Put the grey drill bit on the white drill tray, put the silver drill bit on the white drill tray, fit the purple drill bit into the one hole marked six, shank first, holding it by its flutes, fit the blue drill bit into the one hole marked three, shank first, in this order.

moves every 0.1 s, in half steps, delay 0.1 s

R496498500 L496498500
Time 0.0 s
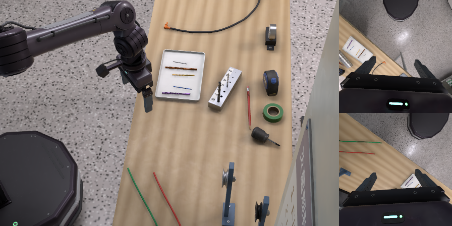C553 R468805496500600500446500584110e405715458 L436779608500600500446500584110e360706622

R496494500 L496494500
R496482500e506484504 L496482500e504486496
R496466500e506466504 L496468502e506470498
R496452500e504456504 L496454502e506460496
R496444500e502454506 L494446500e504458490
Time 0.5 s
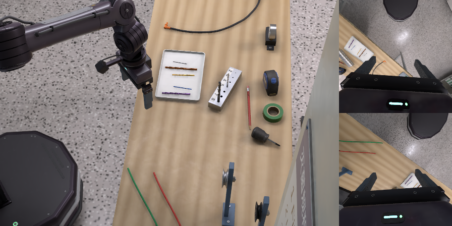C553 R468799496500600500446500584110e405711458 L437774608500600500446500584110e360702622

R496448500e504456506 L494448500e504460490
R496456500e506460504 L496456500e506462492
R498458502e506460504 L498460500e506462494
R498458500e506458504 L496460502e504462494
R496460500e504460504 L496462502e504464496
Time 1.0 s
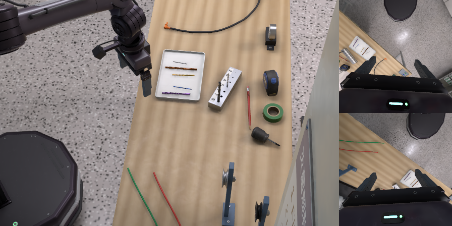C553 R468786496500600500446500584110e405699458 L437761608500600500446500584110e360690621

R494462500e506462502 L494464500e506466498
R496472500e510468502 L494474500e508470502
R496488500 L496488502
hold
hold
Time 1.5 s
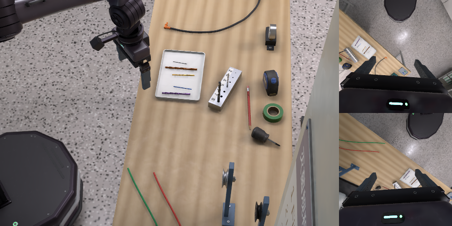C553 R468780496500600500446500584110e406690458 L436755608500600500446500584110e360681622

hold
hold
hold
R496498502 L494498500
R500500504502496498500
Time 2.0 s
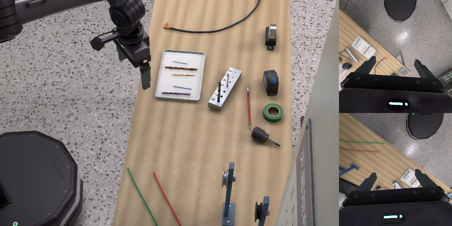C553 R468780496500600500446500584110e405690458 L436754608500600500446500584110e360681622

R504504508506492498500
R508506512508488498500
R512510516510482496500
R514512522512478494500
R518512526516476492500e512528488
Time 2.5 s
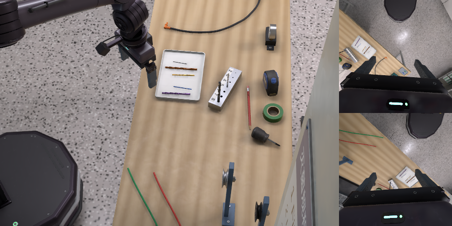C553 R471782499502600507436495577110e406693457 L436754608500600500446500584110e360681622

R522514528518472490500e514534486
R526518530518468488500e514536486
R528518536520466484500e514540486
R532518540522464480500e514544486
R534518542522462478500e514546486
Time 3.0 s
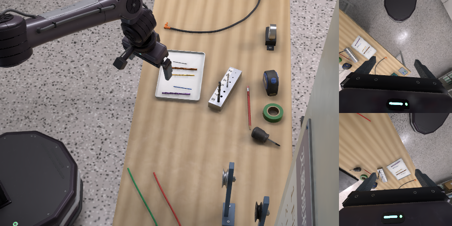C553 R480788509509595529414493550110e409704452 L436754608500600500446500584110e360681622

R536516544522462474500e514550488
R540516544524460468500e510554486
R542516544524460464500e512564488
R542514546522462460500e510568488
R544512546522464456500e510568494
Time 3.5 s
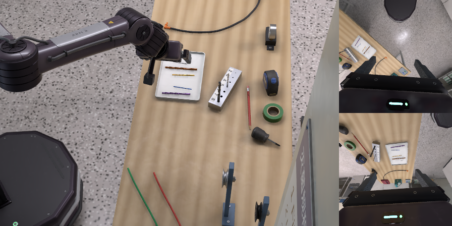C553 R493793522520582554402515514110e412720448 L436754608500600500446500584110e360681622

R546512544520466452500e510572498
R546512542516470448500
R544512538514474444500e506582502
R544512536512478440500e502574506
R544510534510482438500e498580510
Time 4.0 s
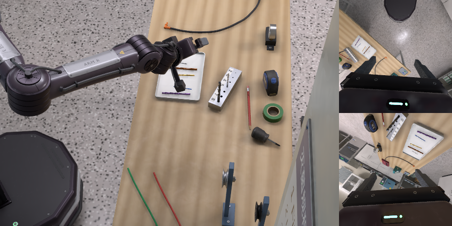C553 R506797532536560572417556494110e413736448 L437754608500600500446500584110e360681623

R542514528506486438500e498588516
R540516524502492436500e496588522
R538520522498498438500e494586528
R534524520492504438500e494584534
R532526518488508440500e492582538
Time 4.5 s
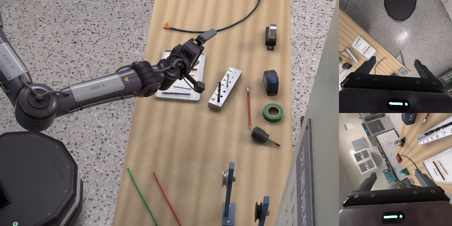C553 R520803540559529576470594488110e412761454 L436754608500600500446500584110e360681622

R526530514484512444500e490580542
R520532512480514446500e486574546
R516534510476518448500e486570550
R512534506474522452500e486564552
R508536502470524456500e484558552
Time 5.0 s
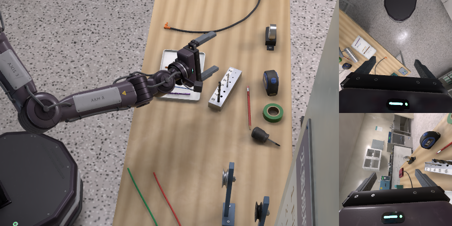C553 R526813543578508562515594468110e408781465 L436754608500600500446500584110e360681622

R504534500466524460500e486552552
R500530496464526464500e486546552
R498526492462528468500e486540552
R496524492462528470500e486536552
R492520490462528474500e486534550
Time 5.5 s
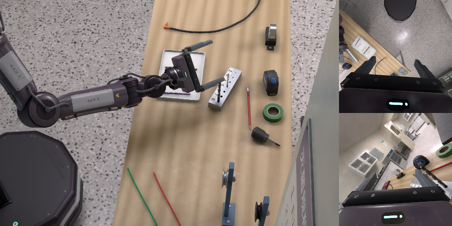C553 R527822541592498539531568433110e403792478 L436754608500600500446500584110e360681622

R490514486462530478500e486530548
R488510482462532482500e486524546
R486508474464534486500e486522544
R482506470468534492500e488518540
R480504470470532494500e488516538
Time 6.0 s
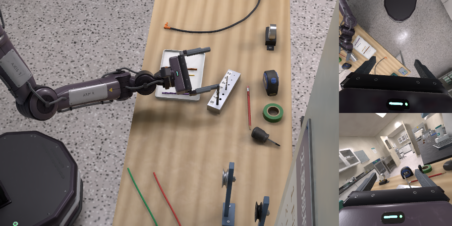C553 R525826538598493516517538409109e399798487 L437755608500600500446500584110e360681622

R478502474470530496500e490514538 L494498500
R478504476472528500500e490512536
R478506482476524502500e492510534
R478506484480522502500e494508532 L496500502
R480506486482518504500e496506528
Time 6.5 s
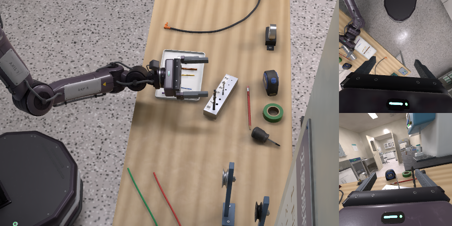C553 R519828531599493492493513401110e395802495 L436754608500600500446500584110e360681622

R482504490486516504500
R482504490488512502500
R486502494490510502500
R490502494494506502500
R494498498498504502500
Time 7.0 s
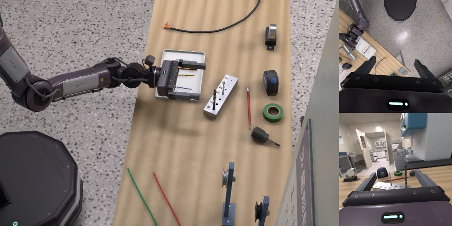C553 R516830528598494480480501402110e394803500 L436754608500600500446500584110e360681622

hold
hold
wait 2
R496496500
R494494500
R494496500
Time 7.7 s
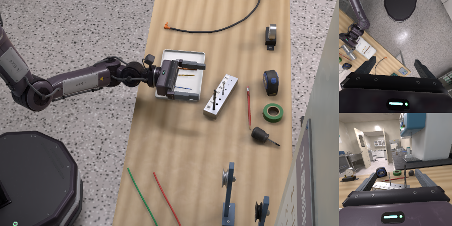C553 R515829528598495479479500402110e393803500 L436754608500600500446500584110e360681622

hold
hold
R496496500500498498500
R496492496500494498500
R496486492500488500500
R494480486500478500500
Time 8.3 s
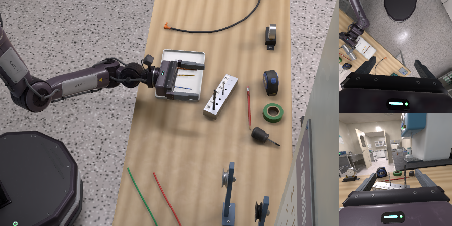C553 R515829528598495482482500402110e392803495 L437754608500600500446500584110e360681622

R492478482500468500500
R492482480500464500500
R492490482500464498500
R496502486500466500500
R500512492498470500500
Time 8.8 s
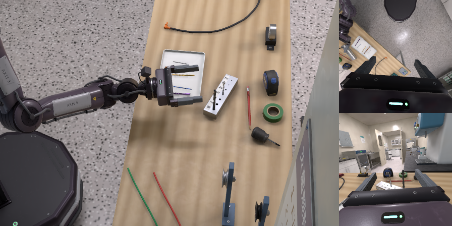C553 R513825523599494509510500400110e390797475 L436754607500600500446500584110e360681622

R504516498498478500500
R506514502500488500500
R502506502
hold
hold
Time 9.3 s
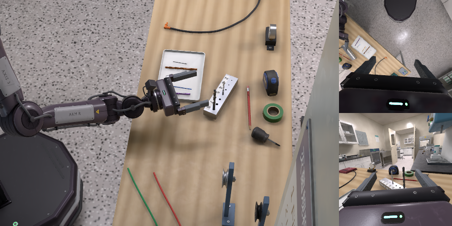C553 R515829522596495526526500404110e393793470 L437755608500600500446500584110e360681622

hold
hold
hold
hold
R502500496500500500460
R508504492500500498460
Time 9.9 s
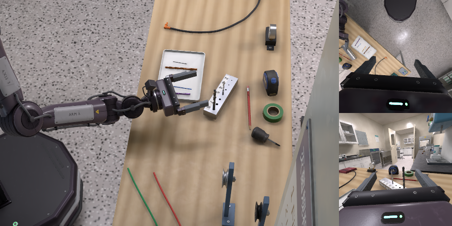C553 R515829522596495526526500404110e393793470 L437754608500600500446500584110e360681622

R518510486500500498460
R524514482
R524512482
R522510488500500500460
R520504496500500500460
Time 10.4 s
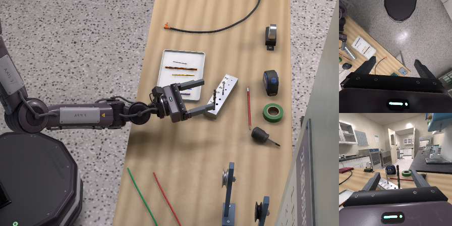C553 R521833518596494526526500404073e397794475 L437754608500600500446500584110e360681622

R516498502500500500460
R510496504500500500468
R504498504
hold
hold
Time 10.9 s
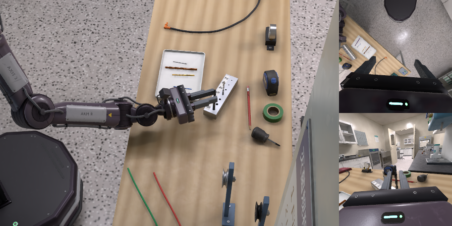C553 R525833518596494526527500404019e399794477 L436754608500600500446500584110e360681622

R496496500500500500480
hold
hold
hold
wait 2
R498492500
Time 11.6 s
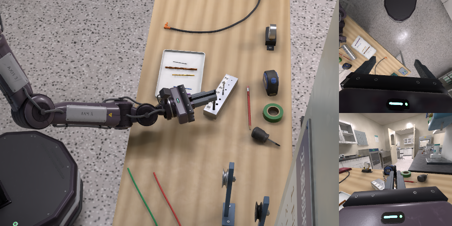C553 R525833518596494527527500404007e399794477 L436754608500600500446500584110e360681622

R498484500
R498472500
R496462502
R496460504500500504500e496490478
R494466510500502510500
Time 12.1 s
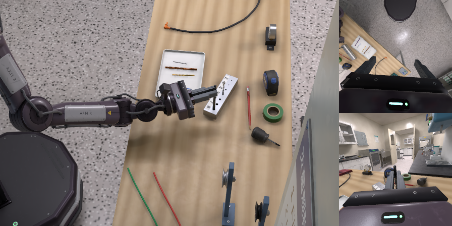C553 R525826518596496526526501404007e398791472 L436754608500600500446500584110e360681622

R492476516498504520500
R488490522498506528500
R484498526498506532500
R484504528496506534500
R484508528496506536500
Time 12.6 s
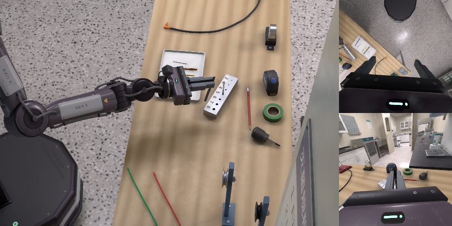C553 R522825524595522521520505402007e398787465 L436754608500600500446500584110e360681622

R484508526498508536500
R484508526498508536500
R482510528498506534500
R482512526498506534500
R482514526498508536500e516522544
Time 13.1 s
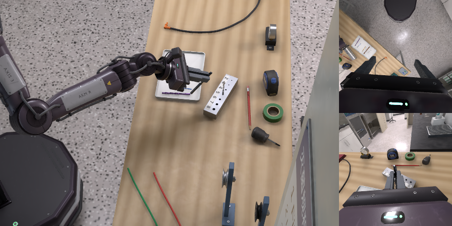C553 R519828532584553514511508401007e401787468 L436754608500600500446500584110e360681622

R482514526498508536500
R480518528498508536500
R480518526498508536500
R480520528498506536500
R478520528496506536500
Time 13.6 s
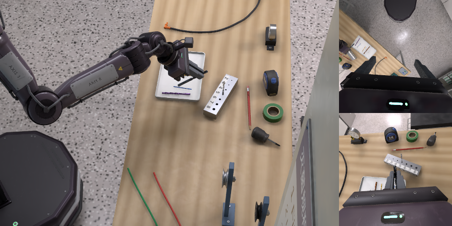C553 R514834539561579507501509400007e406794485 L437754608500600500446500584110e360681622

R478520528496508536500
R478522528498508534500
R478524528498506534500
R478526526498506536500
R478526524498508536500
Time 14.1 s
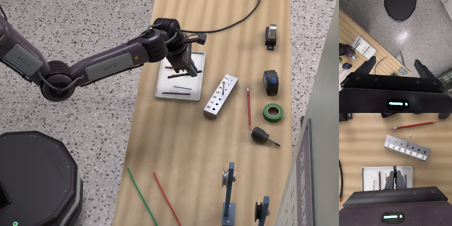C553 R509841546532595502492505400007e413793507 L436754608500600500446500584110e360681622

R480530518496508534500
R482534512498506530500
R488528506498504522500
R492518502498502514500
R494506498500502506500
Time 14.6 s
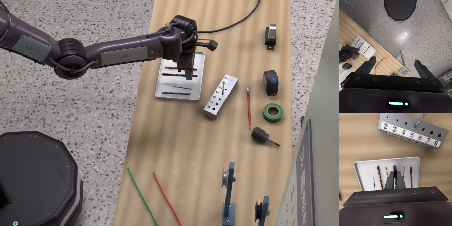C553 R506849550508600499487500401007e420787516 L437754608500600500446500584110e360681622

R494500500
hold
hold
hold
hold
hold
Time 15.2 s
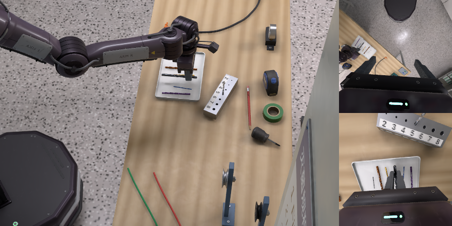C553 R506850550506600499486500401007e422786517 L437754608500600500446500584110e360681622

R496502500
R498510502
R498516502
R496518502
R496516502500498500500
R496512500
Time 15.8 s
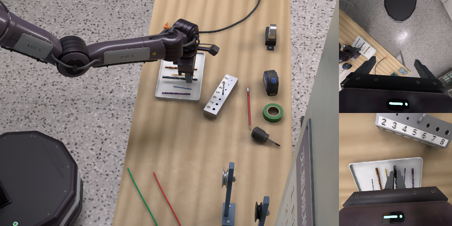C553 R506855550506600499486500401007e423785516 L437754608500600500446500584110e360681622

R496506498500500500500
R494502500
R496500500
hold
hold
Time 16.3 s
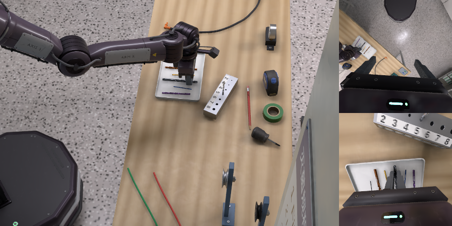C553 R506856550506600499486500401007e423784516 L436754608500600500446500584110e360681622

hold
R496498500
R496496500500500500510
R494496500500500500508
hold
hold
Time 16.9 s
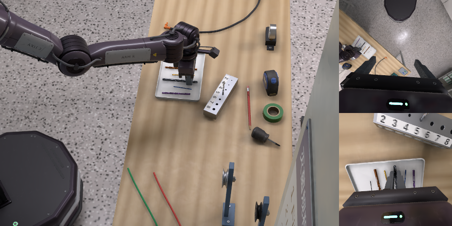C553 R506856550506600499486500401007e423784516 L437755608500600500446500584110e360681622

hold
hold
hold
hold
R498488500
R498476500500500498500e496502504
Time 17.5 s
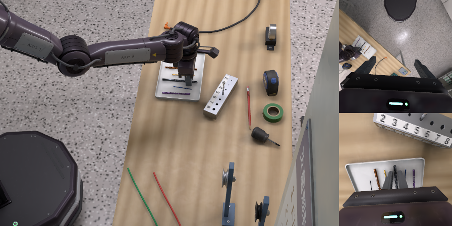C553 R506856550506600499486500401015e423784516 L437754608500600500446500584110e360681622

R500466498498502490500
R502464494494504484504
R508464490490506476500
R514466488490508468536
R514470486490508464500
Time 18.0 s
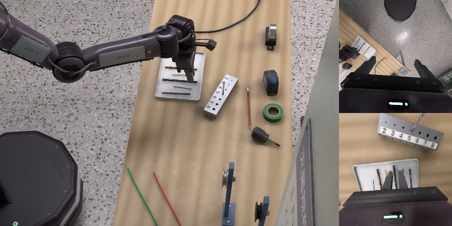C553 R508848549518598495483498401017e418789513 L436754608500600500446500584110e360681622

R514472486490508464540
R514474488488508464534
R514476490488508466500
R512478488490508466500
R512478488490508464500
